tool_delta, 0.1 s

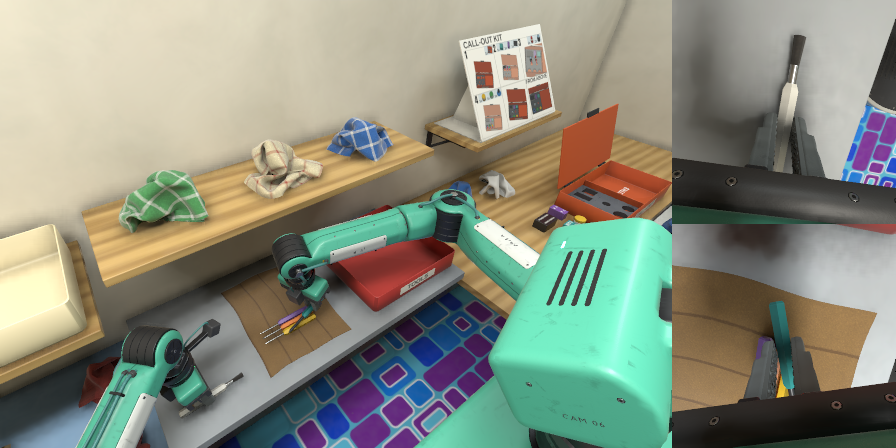R -64 717 607, 14 96 22, 84 0 -55, 15. L -274 747 391, 17 98 13, 63 -1 -78, 15. Base. Camera 1605, 0 61 79, 100 1 0

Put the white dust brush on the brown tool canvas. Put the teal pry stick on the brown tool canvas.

R488491496496499516492 L500500500500500500492 B500500500
